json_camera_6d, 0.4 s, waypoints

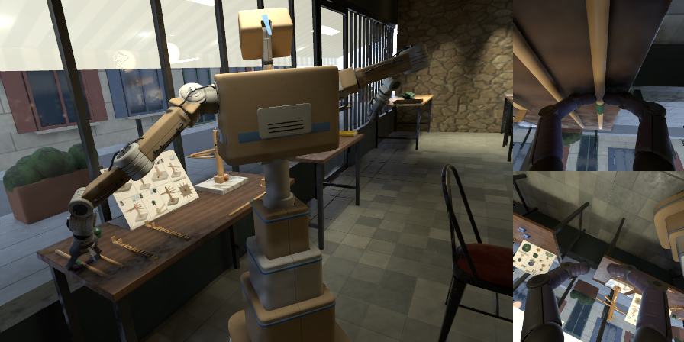R 559 -242 1548, -23 70 68, -33 60 -73, 23, tips 0 -20 130, 0 19 130. L -618 341 1104, -29 78 55, -54 34 -77, 6, tips 0 14 128, 0 -9 130. Base. Camera 582, -8 -96 -28
{"right": {"position": [0.559, -0.242, 1.548], "rotation": [0.915, 0.394, -0.091, -0.331, 0.601, -0.728], "gripper": 0.023, "thumb": [0.000, -0.020, 0.130], "index": [0.000, 0.019, 0.130]}, "left": {"position": [-0.618, 0.341, 1.104], "rotation": [0.788, 0.522, -0.326, -0.543, 0.341, -0.767], "gripper": 0.006, "thumb": [0.000, 0.014, 0.128], "index": [0.000, -0.009, 0.130]}, "base": [0.000, 0.000, 0.000]}

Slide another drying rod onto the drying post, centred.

{"right": {"position": [0.559, -0.243, 1.548], "rotation": [0.914, 0.394, -0.092, -0.332, 0.600, -0.728], "gripper": 0.023, "thumb": [0.000, -0.021, 0.130], "index": [0.000, 0.019, 0.131]}, "left": {"position": [-0.611, 0.272, 1.088], "rotation": [0.745, 0.558, -0.365, -0.599, 0.322, -0.733], "gripper": 0.000, "thumb": [0.000, 0.005, 0.124], "index": [0.000, 0.005, 0.121]}, "base": [0.000, 0.000, 0.000]}
